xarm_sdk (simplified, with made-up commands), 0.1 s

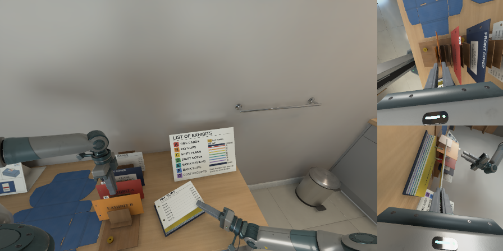R 499 116 101, 20 98 -6, -10 8 99, 3. L 369 490 209, -18 -11 -98, 84 49 -21, 12. Base. Camera 136 33 852, 75 29 -59, 36 -93 0
right.set_servo_cartesian([499.5, 115.9, 101.4, 93.4, 6.3, 169.1])
right.set_gripper_position(22)
left.set_servo_cartesian([369.4, 489.9, 208.5, -168.0, 0.3, 120.4])
left.set_gripper_position(81)
base.move(0.0, 0.0, 0.0)

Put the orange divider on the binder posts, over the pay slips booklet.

right.set_servo_cartesian([499.8, 116.5, 100.8, 93.3, 6.3, 169.1])
right.set_gripper_position(0)
left.set_servo_cartesian([369.5, 489.9, 204.3, -168.0, 0.3, 120.4])
base.move(0.1, 0.0, 0.0)
